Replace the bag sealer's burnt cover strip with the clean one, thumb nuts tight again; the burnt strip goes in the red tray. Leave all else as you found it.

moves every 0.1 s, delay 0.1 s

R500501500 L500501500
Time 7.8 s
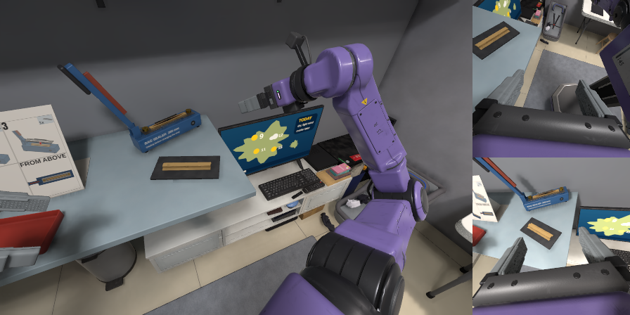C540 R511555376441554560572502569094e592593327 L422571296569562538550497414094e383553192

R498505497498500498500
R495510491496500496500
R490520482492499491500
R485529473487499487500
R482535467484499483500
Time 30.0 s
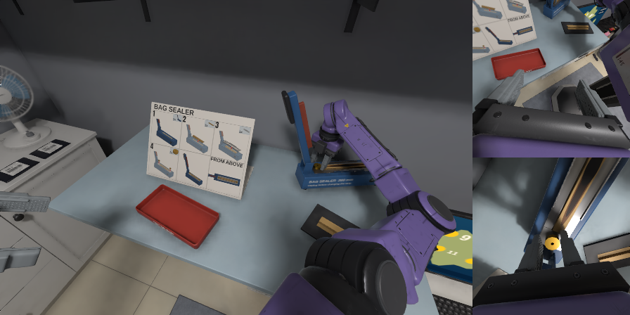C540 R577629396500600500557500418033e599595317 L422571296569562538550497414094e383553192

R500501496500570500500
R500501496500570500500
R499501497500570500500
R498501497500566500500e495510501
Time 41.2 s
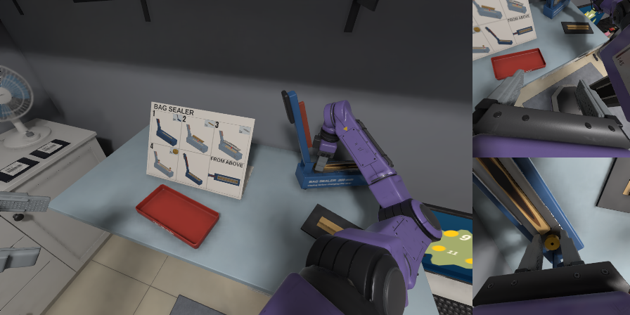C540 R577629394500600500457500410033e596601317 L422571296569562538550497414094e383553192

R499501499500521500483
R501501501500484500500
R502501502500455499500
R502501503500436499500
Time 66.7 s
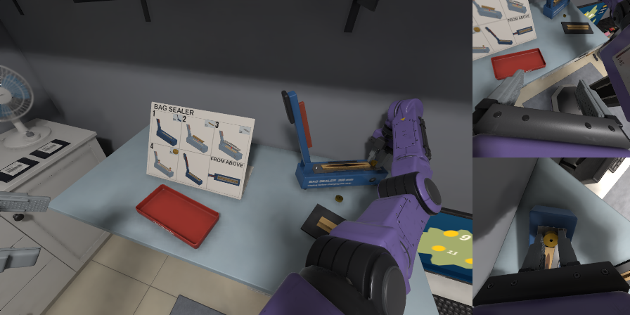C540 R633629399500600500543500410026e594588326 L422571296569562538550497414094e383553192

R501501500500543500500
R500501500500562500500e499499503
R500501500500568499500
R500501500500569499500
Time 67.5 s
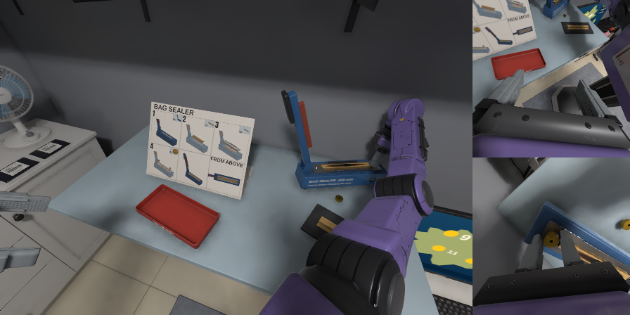C540 R633629399500600500425500434033e593589327 L422571296569562538550497414094e383553192

R500501500501568500500
R500501500501568500500e498503502
R500501500500568500500
R500501500500569500500
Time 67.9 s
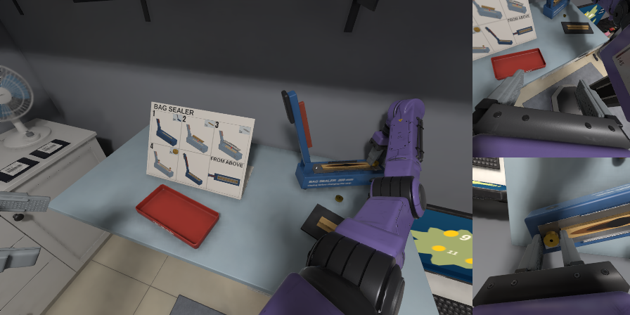C540 R633629400500600501400500510033e591591328 L422571296569562538550497414094e383553192

R499501500500565500500
R500501500500546500500
hold
R500501500500507500500
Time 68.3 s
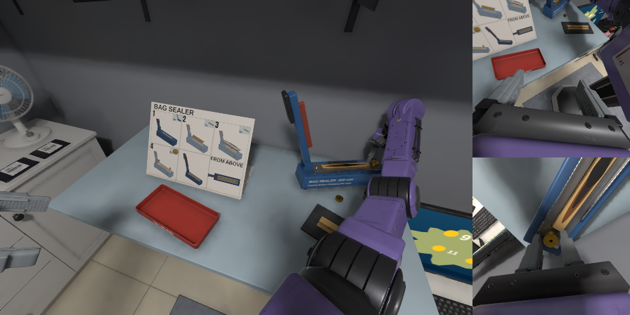C540 R633629399500600500429500571033e590593329 L422571296569562538550497414094e383553192

hold
hold
R500500500500477500483
R500500500500454500500
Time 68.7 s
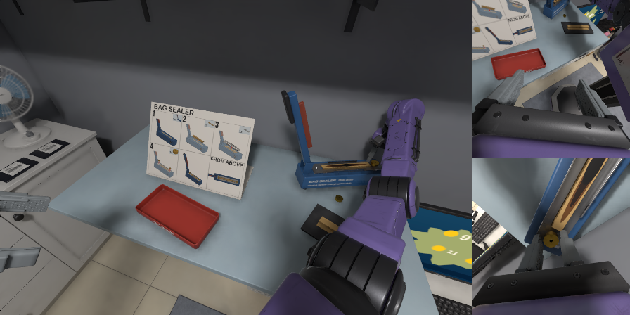C540 R633629400500600500431500572033e590593329 L422571296569562538550497414094e383553192

R500500500500436500500
R500500500500432500500e507492495
R500500500500432500500
R500500500500431500500
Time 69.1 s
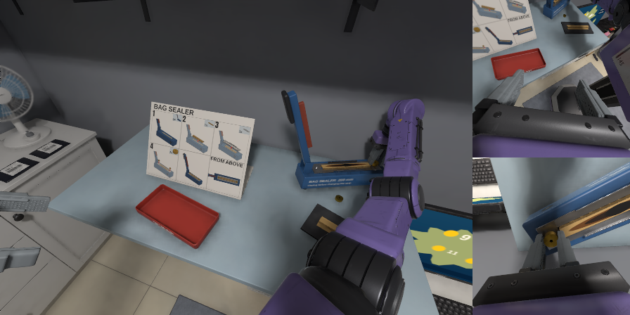C540 R633629400500600500400500509024e591592328 L422571296569562538550497414094e383553192

R500500500499432500500
R500500500499432500500
R500500500499432500500
R500500500500431500500
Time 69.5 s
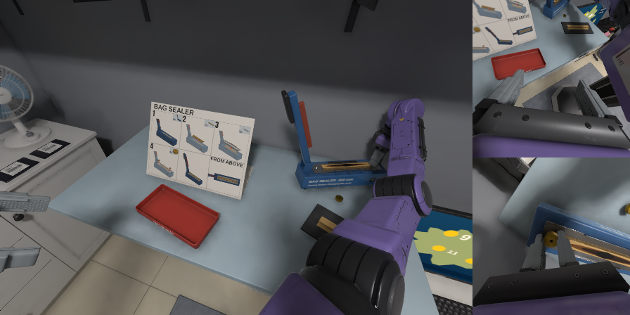C540 R633629400499600500425500434024e593590327 L422571296569562538550497414094e383553192

R500500500500431500500
R500500500500432500500
R500500500500432500500
R500500500499435500500e503490498
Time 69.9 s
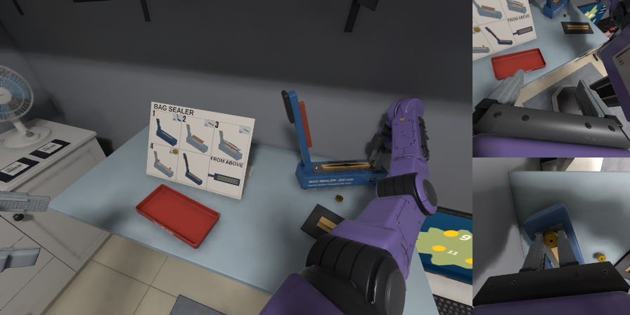C540 R633629399500600500497500400024e594589326 L422571296569562538550497414094e383553192

R500500500499454500500
R500501500500480500510
R500501500500516500509
R500501500500544500500
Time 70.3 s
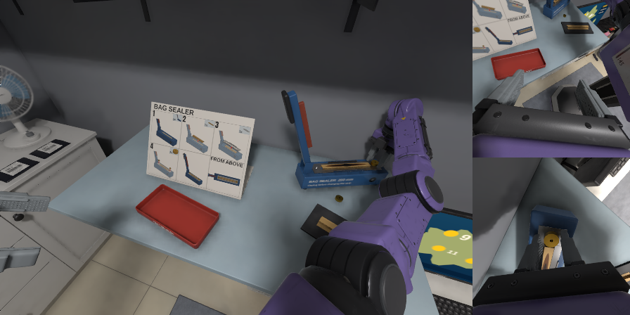C540 R633629400500600500544500410034e595587326 L422571296569562538550497414094e383553192

R500501500500562500500
R500501500500567500500
R500501499500568500500
R500501499500568500500
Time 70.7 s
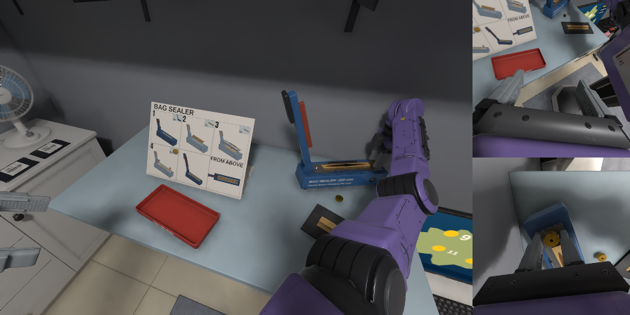C540 R633629400499600500476500403033e594588326 L422571296569562538550497414094e383553192

R500501500500569500500
R500501500500568500500e497502503
R500501500500568500500
R500501500500568500500
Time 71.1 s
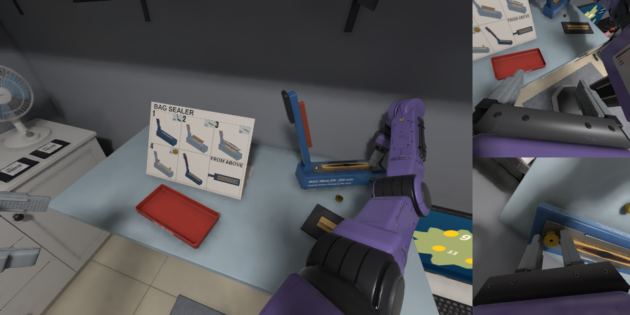C540 R633629399499600500413500451033e592590327 L422571296569562538550497414094e383553192

R500501500500568500500
R500501500500568500500
R500501500500568500500e497501502
R500501500500565500500
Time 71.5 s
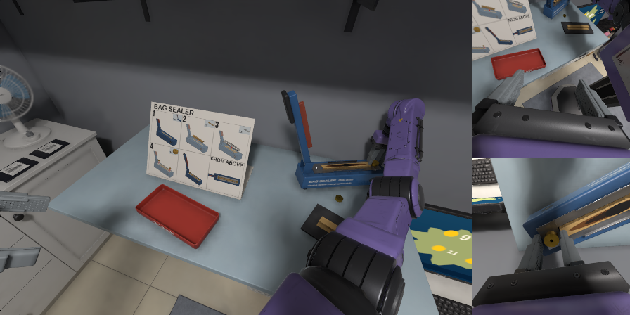C540 R633629399500600500404499530033e591592328 L422571296569562538550497414094e383553192

R500501500500546500500
R500501500500524500500
hold
hold
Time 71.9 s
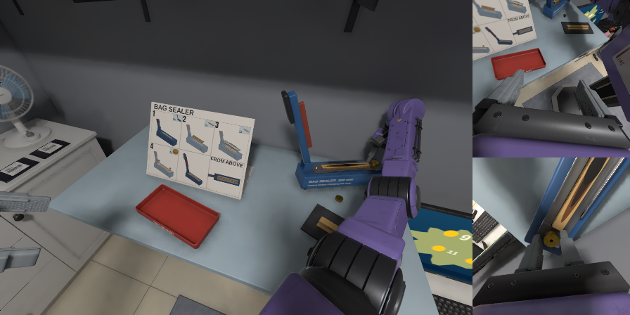C540 R633629399500600500431500572033e590592329 L422571296569562538550497414094e383553192

hold
R500501500500477500483
R500501500500454500500
R500501500500436500500
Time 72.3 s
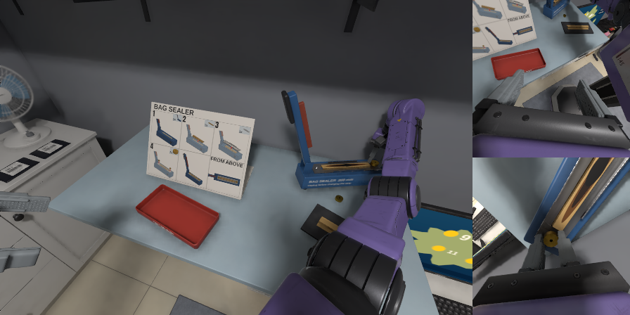C540 R633629400500600500423500564026e590592329 L422571296569562538550497414094e383553192

R500501500500432500500
R500501500500432500500
R500501500500432500500
R500501500499432500500e505490498
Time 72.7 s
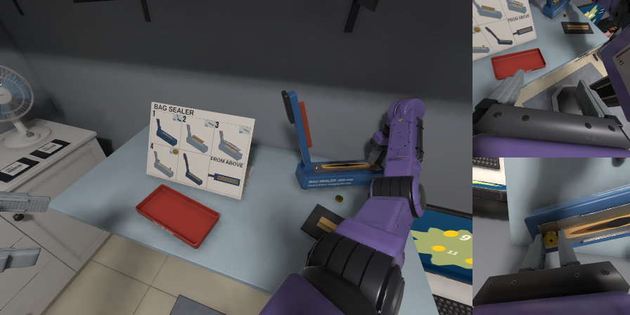C540 R633629400500600501401500489026e591591328 L422571296569562538550497414094e383553192

R500501500499432500500
R500501500499432500500
R500501500499432500500
R500501500499431500500
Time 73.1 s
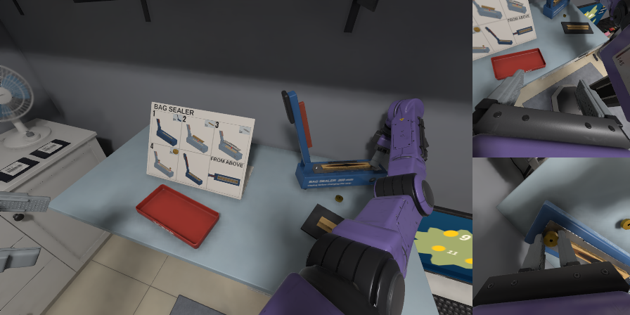C540 R633629400500600500440500420026e593589327 L422571296569562538550497414094e383553193

R500501500499431500500
R501501500499431500500
R501501500499435500500
R501501500499454500500
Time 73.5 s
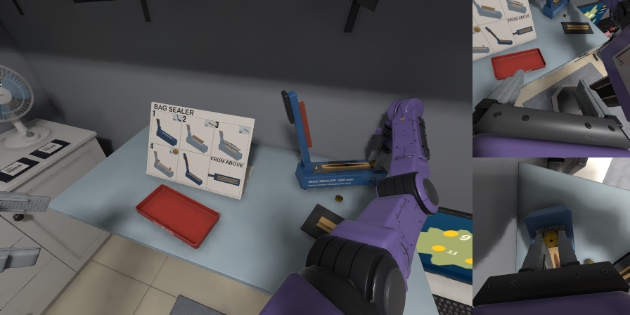C540 R633629400500600500518500402026e594588327 L422571296569562538550497414094e383553193

R501501500500480500510
R500501500500516500507e502496500
R500501500500544500500
R500501500500562500500
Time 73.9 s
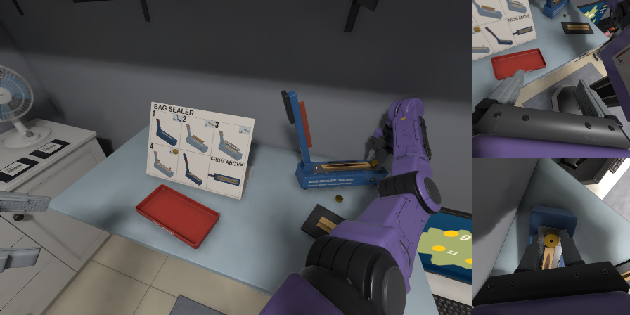C540 R633629399499600500534500406033e594587326 L422571296569562538550497414094e383553192

R500501500500568500500
R500501500500569500500
R500502500500568500500
R500502500500568500500
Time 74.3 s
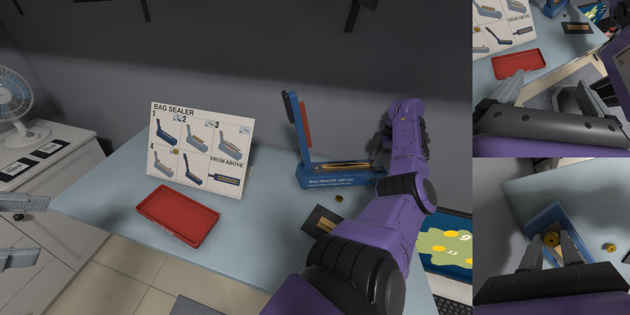C540 R633629400499600500457500410033e593588327 L422571296569562538550497414094e383553192

R500501500500568500500
R500500500500568500500
R499500500500568500500e498502502
R500501500500568500500
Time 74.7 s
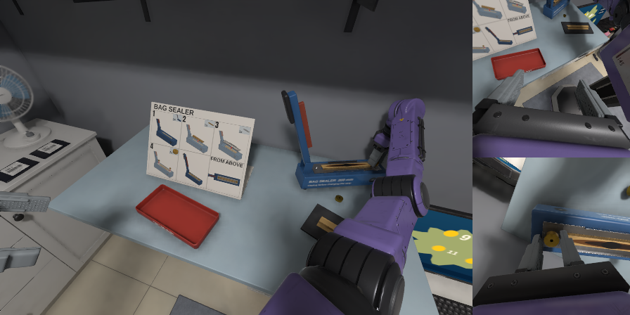C540 R633629400499600501405499469033e592590328 L422571296569562538550497414094e383553192

R500501500500568500500
R500501500500569500500
R499501500500565500500
R500501500500546500500
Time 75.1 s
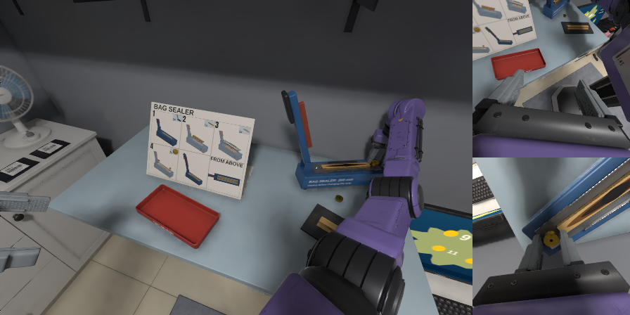C540 R633629400500600501413499549033e591592328 L422571296569562538550497414094e383553192

hold
R500501500500507500500
R500501500
hold
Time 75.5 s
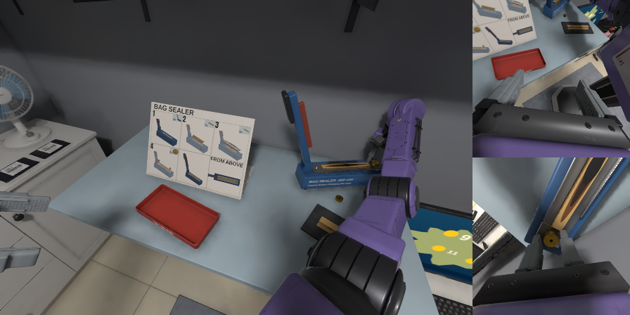C540 R633629400500600501431499573033e590593329 L422571296569562538550497414094e383553192

R500501500500496500483
R500501500500477500500
R500501500500455500500
R500501500500438500500e507492496
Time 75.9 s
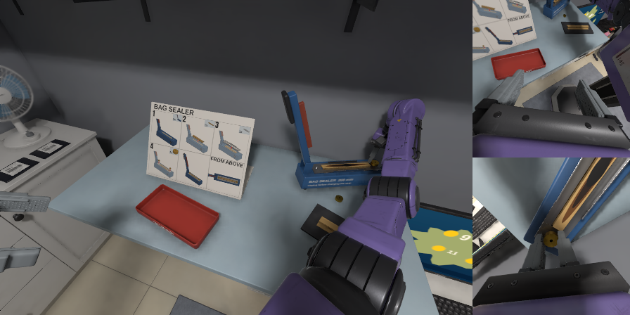C540 R633629400500600501422499563025e590593329 L422571296569562538550497414094e383553192

R500501500499433500500
R500501500499432499500
R500501500499432499500
R500501500500431500500
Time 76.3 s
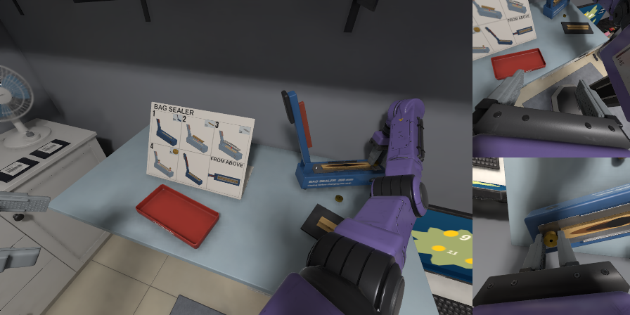C540 R633629400499600500401500489024e592591328 L422571296569562538550497414094e383553193

R500501500500431500500
R500501500500432500500
R500501500500432500500
R501501500500432500500
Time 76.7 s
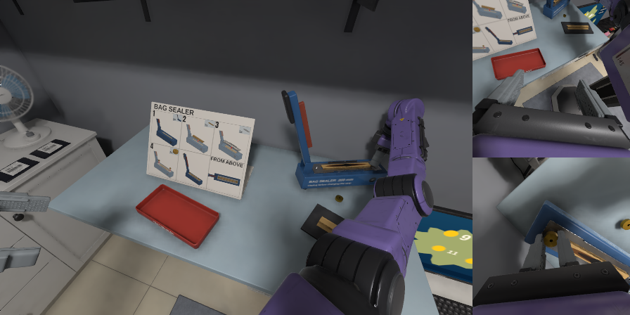C540 R633629400499600500440500420024e593590327 L422571296569562538550497414094e383553192

R501501500499431500500
R501501500499431500500e503490498
R501501500500435500500
R501501500500455499500
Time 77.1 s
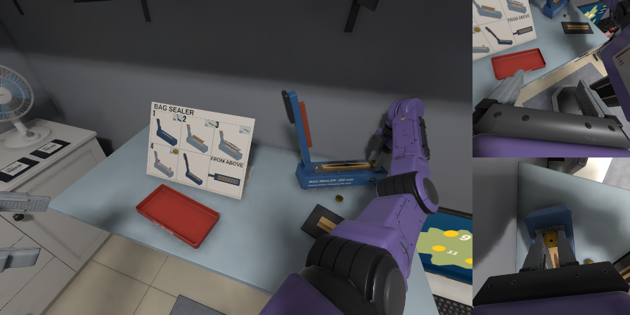C540 R633629400499600500518500402024e594588327 L422571296569562538550497414094e383553193

R501501500500480499510
R501501501500516499509
R500501501500544500500
R499501500500562500500
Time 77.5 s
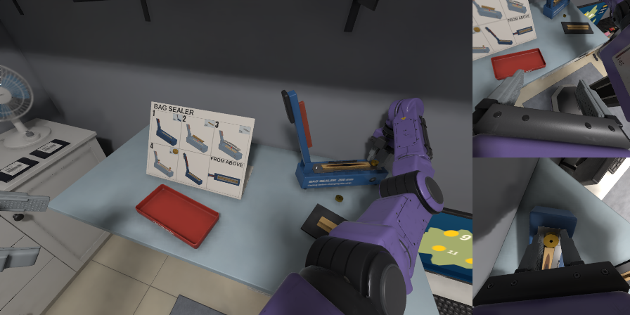C540 R633629400500600500534500406033e595587326 L422571296569562538550497414094e383553192

R499501500500567500500
R500501500500568500500
R501501500500568500500
R500501500500569500500e497502500
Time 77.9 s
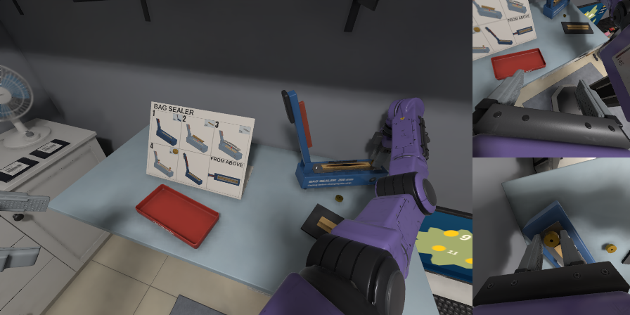C540 R633629400500600500457500410033e593588327 L422571296569562538550497414094e383553192

R500501500500569500500
R500501500500568499500
R500501500500568500500
R500501500500568500500
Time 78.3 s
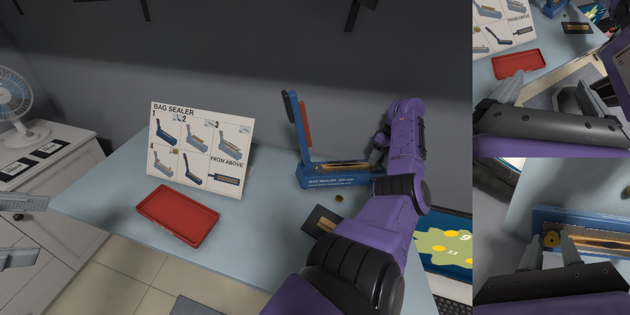C540 R633629400500600500405500470033e592590328 L422571296569562538550497414094e383553192

R500501500501568500500
R500501500500568499500
R500501500500565500500e497502501
R500501500500546500500
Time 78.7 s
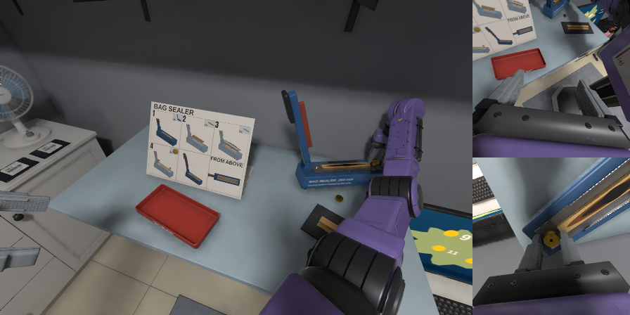C540 R633629400500600500412500548033e591592329 L422571296569562538550497414094e383553192

hold
hold
R500501500500501500500
hold
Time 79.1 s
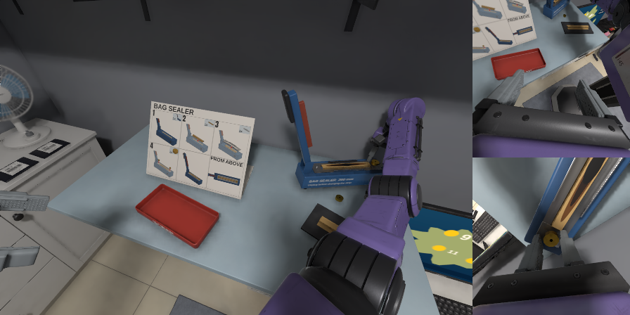C540 R633629400500600500431500573033e590592329 L422570296569562538550497414094e383553192

hold
R499501500500477500483
R499501499500454500500
R499501499500436500500
R499501499500432500500
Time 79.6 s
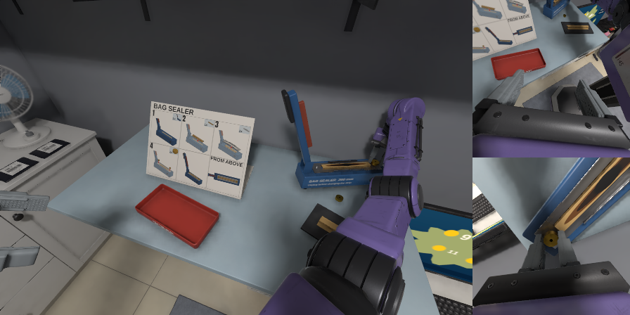C540 R633629400500600500412500548026e591592329 L422570296569562538550497414094e383553192

R499501499500431500500
R500501499499431500500
R500501499499432500500e505490497
R500501499499432500500
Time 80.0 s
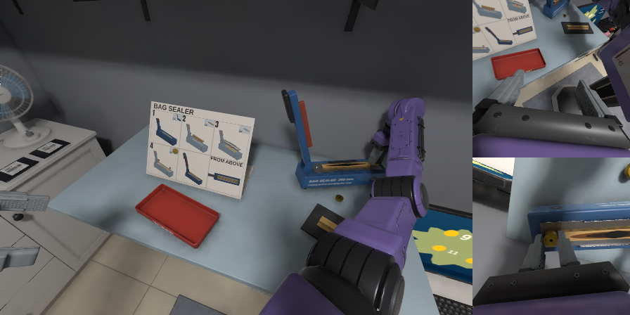C540 R633628400500600501405500469026e592591328 L422570296569562538550497414094e383553192

R500501499499431500500
R500501499499431500500
R500501499499431500500
R501501499499432500500
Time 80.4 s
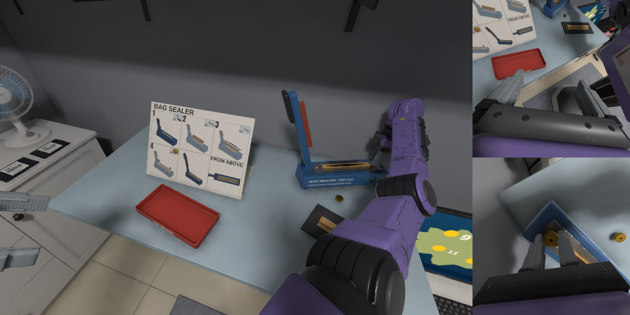C540 R633629400499600500458500409026e594589327 L422571296569562538550497414094e383553192

R501501500499432500500
R501501500499435500500
R501501500499454499500
R501501500500480499510
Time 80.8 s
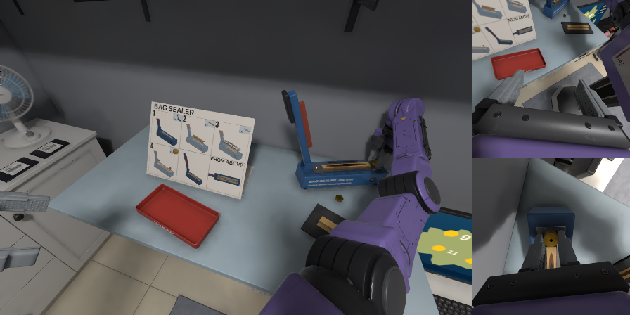C540 R633629400499600500535500406026e594587326 L422571296569562538550497414094e383553193

R501501500500516499507
R501501500500543500500e500497501
R500501500500561500500
R500501500500567500500
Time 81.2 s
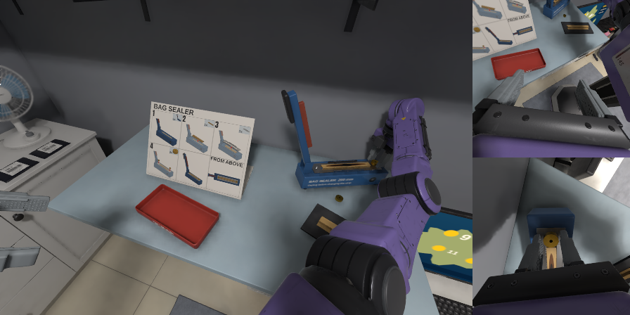C540 R633629399499600500517500401033e594588326 L422571296569562538550497414094e383553192

R499501500500569500500
R500501500500569500500
R500501500500569500500
R500501500500568500500
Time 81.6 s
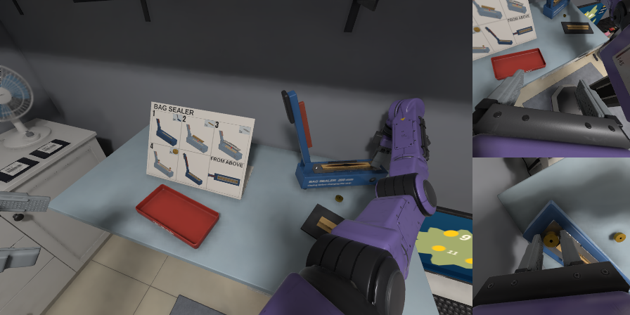C540 R633629399499600500439500420033e593589326 L422571296569562538550497414094e383553192

R500501500500568500500
R500501500500568500500
R500501500500568500500e497502502
R500501500500568500500
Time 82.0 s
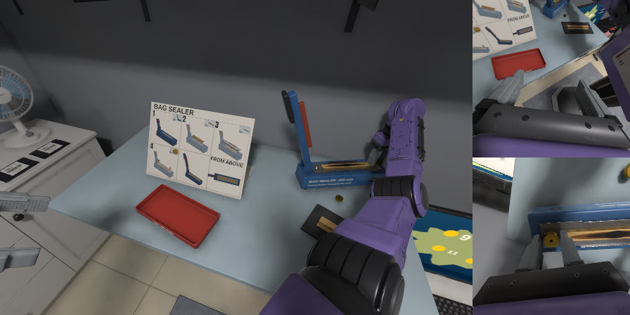C540 R633629399499600500401499490033e592591328 L422571296569562538550497414094e383553192

R500501500500568500500
R500501500500565500500
R500501500500546500500
hold
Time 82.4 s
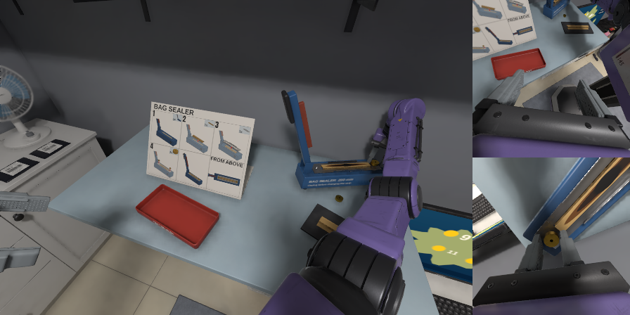C540 R633629399500600500423499564033e591592329 L422571296569562538550497414094e383553192

hold
hold
hold
R500501500500477499483
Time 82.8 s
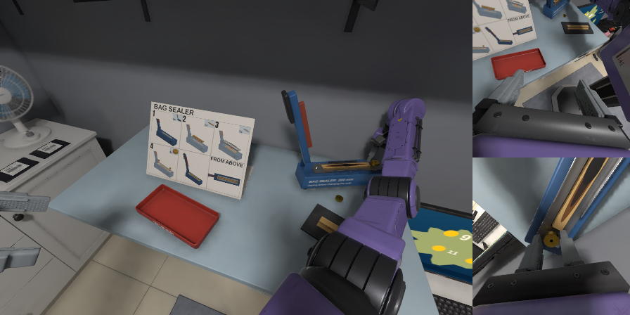C540 R633629399500600500431499572033e590593329 L422571296569562538550497414094e383553192

R500500501500455499500
R500500500500437499500e507493496
R500500500499433500500
R500501500499432500500
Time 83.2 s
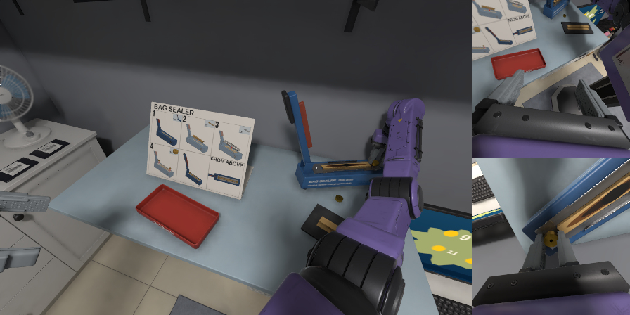C540 R633629400500600501404500530025e591592328 L422571296569562538550497414094e383553192

R500501500499431500500
R500501500499431500500
R500501500499431500500
R500501500499432500500
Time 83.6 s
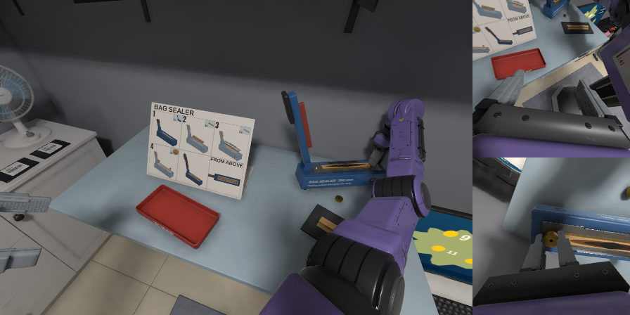C540 R633629400500600500413500450024e593591327 L422571296569562538550497414094e383553192

R500501500500432500500
R500501500500432500500
R500501500500432500500
R500501500499431500500
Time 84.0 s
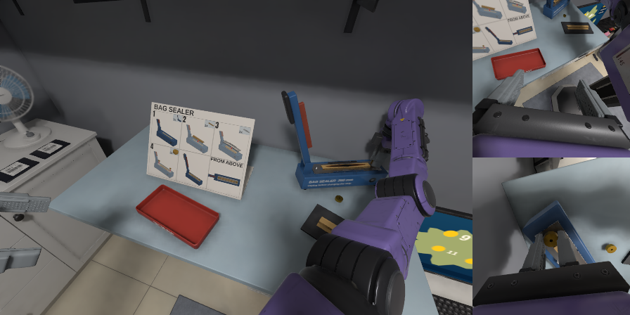C540 R633629399500600500477500403024e593589327 L422571296569562538550497414094e383553192

R500501500499435500500e504490498
R500501500499454500500
R500501500500480500510
R500501500500516500509
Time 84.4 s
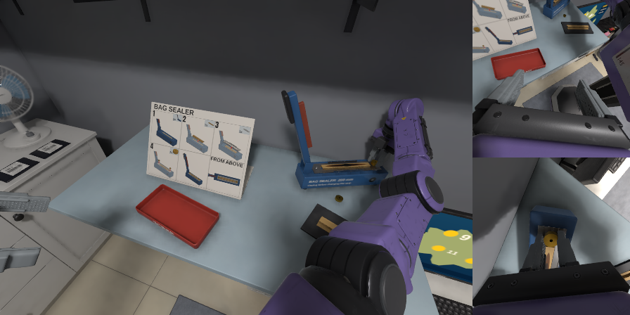C540 R633629400500600500544500410024e595587326 L422571296569562538550497414094e383553193

R500501500500544500500
R500501500500562500500
R500501500500567500500
R500501500500568500500
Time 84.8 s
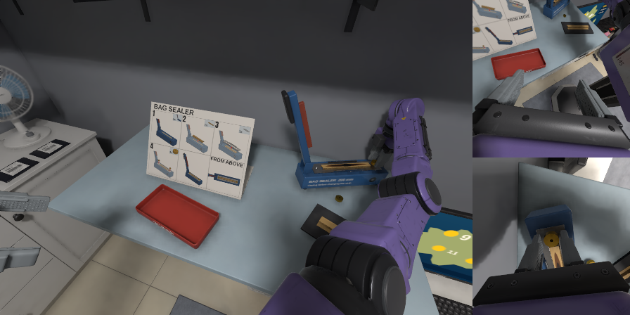C540 R633629400499600500496500400033e594588326 L422571296569562538550497414094e383553192

R500501500500568500500
R500501500500568500500
R500501500500568500500
R500501500500568500500e498500503
